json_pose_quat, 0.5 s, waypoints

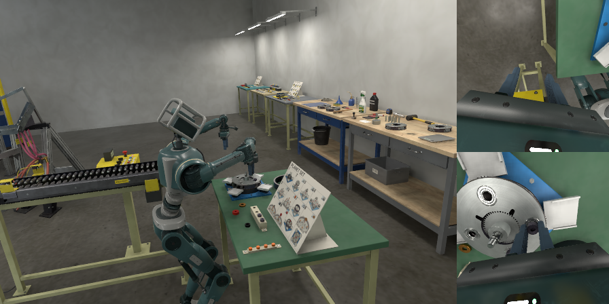R 485 101 95, -1 1 -100, 76 65 0, 21. L 424 425 201, 0 0 -100, -49 -87 0, 50. Base. Camera -204 -1638 819, 28 91 -29, 94 -32 -8
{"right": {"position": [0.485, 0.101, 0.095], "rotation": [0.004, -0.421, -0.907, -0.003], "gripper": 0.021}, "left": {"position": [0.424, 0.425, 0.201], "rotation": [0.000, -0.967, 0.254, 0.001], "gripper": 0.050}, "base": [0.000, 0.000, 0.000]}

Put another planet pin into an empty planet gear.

{"right": {"position": [0.485, 0.102, 0.089], "rotation": [0.002, -0.421, -0.907, -0.002], "gripper": 0.000}, "left": {"position": [0.425, 0.425, 0.201]}}
